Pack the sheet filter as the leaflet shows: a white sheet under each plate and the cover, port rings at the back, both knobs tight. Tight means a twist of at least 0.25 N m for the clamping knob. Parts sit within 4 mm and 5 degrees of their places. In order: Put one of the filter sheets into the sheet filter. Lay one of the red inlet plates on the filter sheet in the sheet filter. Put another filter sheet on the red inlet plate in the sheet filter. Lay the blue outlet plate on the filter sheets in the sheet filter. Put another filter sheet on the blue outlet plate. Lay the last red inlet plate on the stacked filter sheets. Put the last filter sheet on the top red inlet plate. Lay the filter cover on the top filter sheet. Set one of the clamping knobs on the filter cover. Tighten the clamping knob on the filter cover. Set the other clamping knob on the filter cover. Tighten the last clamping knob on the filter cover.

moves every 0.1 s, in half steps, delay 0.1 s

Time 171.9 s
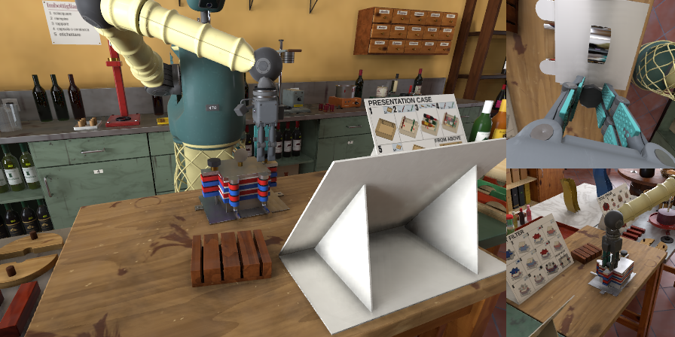C521 R509558440501600499484501599032e397463469

hold
R496496498501496503514
R496496498501488503500
R498498499501464503500
R502502501502426501500e490532485
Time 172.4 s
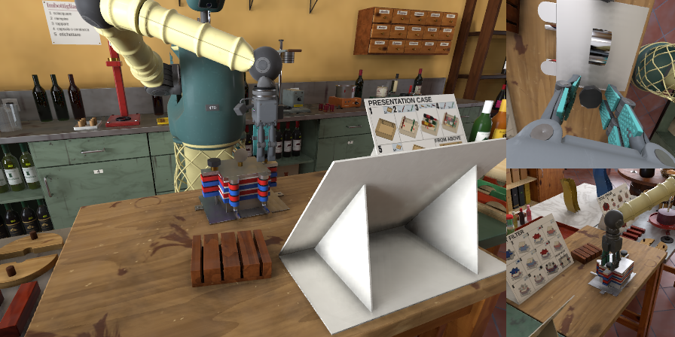C521 R508557440501600500481501598047e397463469

R502502501502402501500
R500500500500396500500
R501500503500396500500
R501500503502394501500e487538486
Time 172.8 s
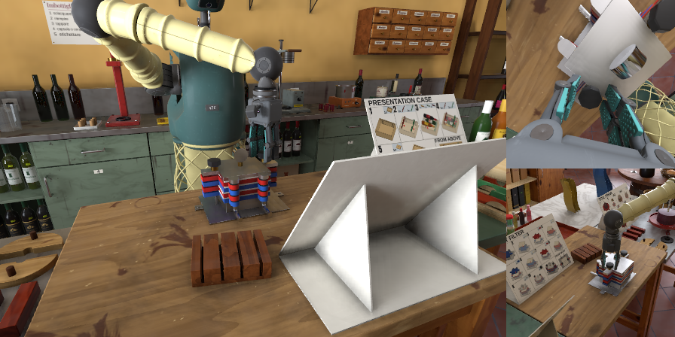C521 R509558440500600500425500566046e395470466

R502500501502394501500
R500500500500396500500
R500500500500396500500
R502500501503394499500
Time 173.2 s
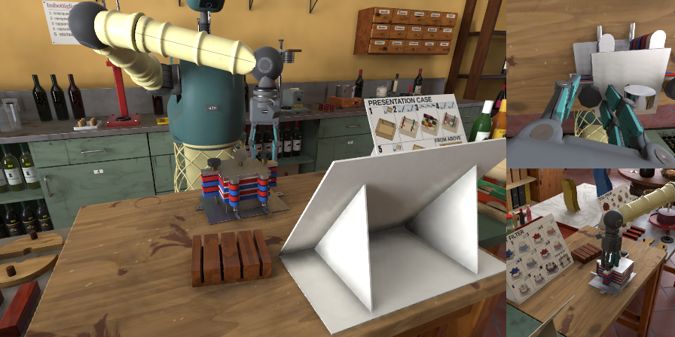C521 R509558440500600500400500493046e393477463

R500500500503394499500
R500500500500396500500
R499500502500396500500e496530491
R501500503500394500500
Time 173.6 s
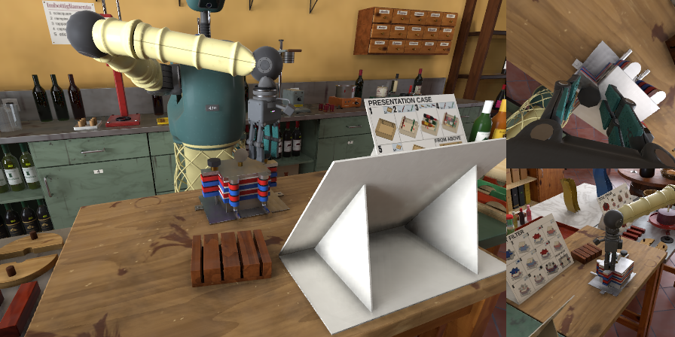C521 R509557440500600500435500424046e392482461

R502500501502394501500
R500500500502396501500
R502500501500398500500
R502500501501400498500
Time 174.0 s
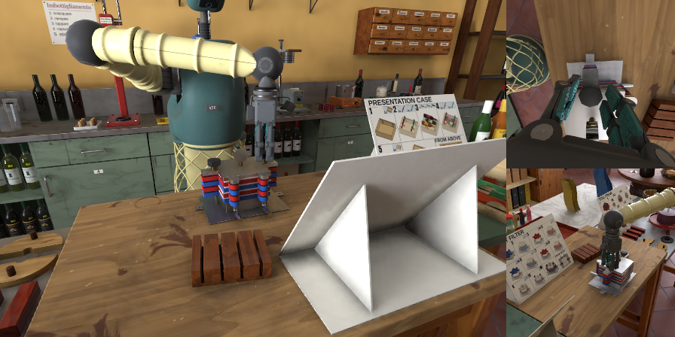C521 R508557440500600500509500400046e391488460

R500500500502400501500e498526495
R500500500502400501500
R500500500500400500500
R500500500500400500500
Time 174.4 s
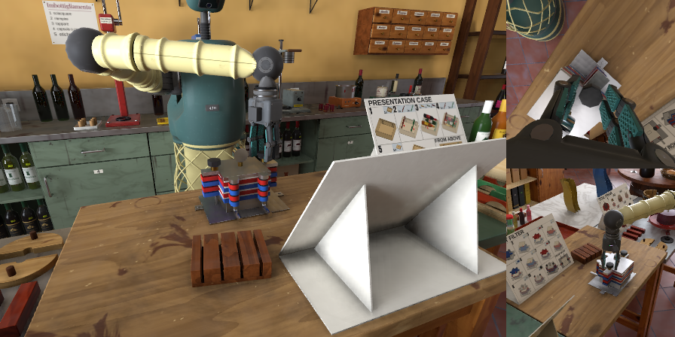C521 R509557440500600500575500434046e390493459

R500500500502400501500
R502500501502400501500
R502500501500400500500e497520496
R501498503501400498500
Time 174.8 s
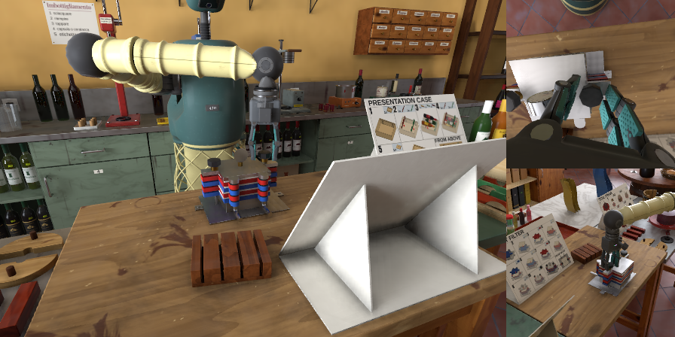C521 R509558440500600500600500504046e390495458

R500500500502400501500
R500500500500400500500
R502500501500426500500
R500500500500468500500
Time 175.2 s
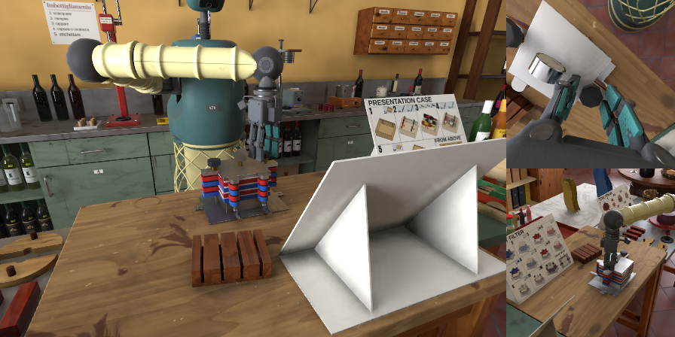C521 R509557440500600500569500572046e390499458

R500500500
R500500500500500500500
hold
R499500502500500500460
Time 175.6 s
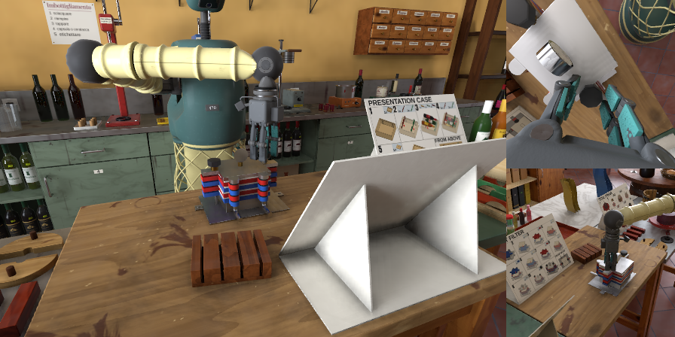C521 R509557440500600500558500581046e390499458

R501500503500502500460
R502500501500506500460
R501502498500532500466
R501502498500570500500e500500500
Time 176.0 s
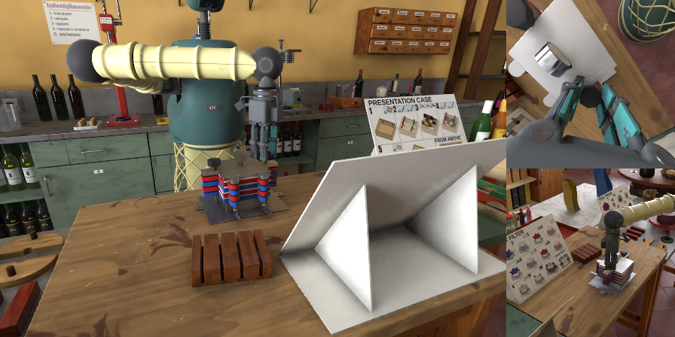C521 R508557440500600500562500578033e390499458

R501502498500594500500
R501502498498600499500
R501502498497602501500
R501500498499602502500
